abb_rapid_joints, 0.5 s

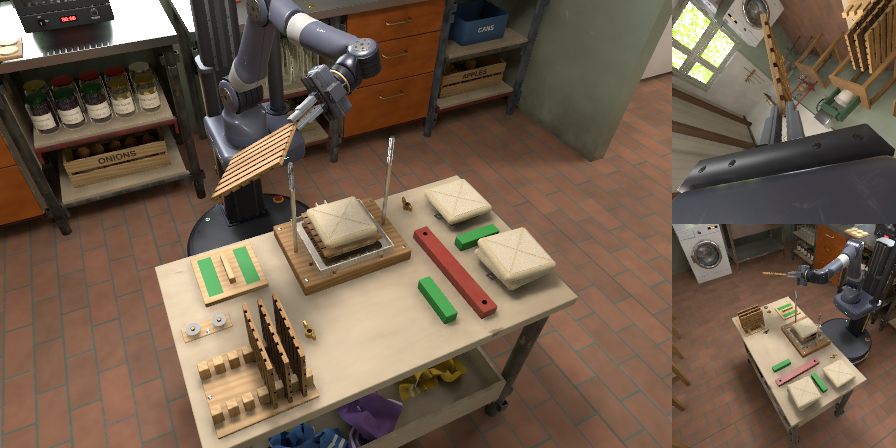R joints -19 34 55 -74 86 29, 631 -28 480, 38 -88 -28, 38 42 -82, 10. Torso joints 413. Base. Camera 1467 -333 1055, -64 31 -70, 42 91 1
MoveAbsJ [-19.1,33.9,55.2,-73.8,86.5,29.1], vmax, fine, tool0;
g_MoveTo 9.6;
Set_torso [413.4];
Set_base [0.0,0.0,0.0];

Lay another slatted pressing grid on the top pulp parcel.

MoveAbsJ [-33.1,35.5,67.2,-90.6,93.3,41.4], vmax, fine, tool0;
g_MoveTo 0.3;
Set_base [0.3,0.2,0.0];
